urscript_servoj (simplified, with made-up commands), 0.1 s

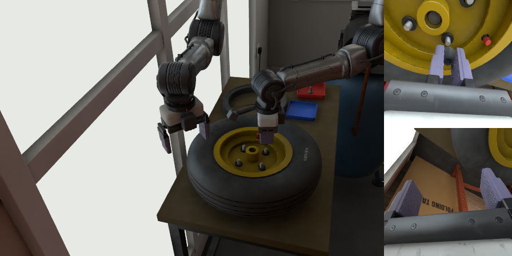R joints 20 4 -7 83 7 -103 -38, 522 -220 265, 0 0 -100, -70 71 0, 94. L joints 12 1 -58 80 11 -86 159, 322 -50 145, 0 0 -100, -97 -23 0, 16. Torso joints 657. Camera 1198 94 837, -74 -32 -59, -33 94 -10
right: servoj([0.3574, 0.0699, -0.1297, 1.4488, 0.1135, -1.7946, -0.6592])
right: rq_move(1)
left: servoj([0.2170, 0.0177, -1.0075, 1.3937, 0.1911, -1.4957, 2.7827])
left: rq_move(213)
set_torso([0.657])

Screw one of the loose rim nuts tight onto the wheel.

right: servoj([0.3572, 0.0699, -0.1296, 1.4500, 0.1135, -1.7958, -0.6592])
left: servoj([0.2123, 0.0137, -1.0008, 1.3784, 0.1842, -1.4819, 2.7712])
left: rq_move(254)
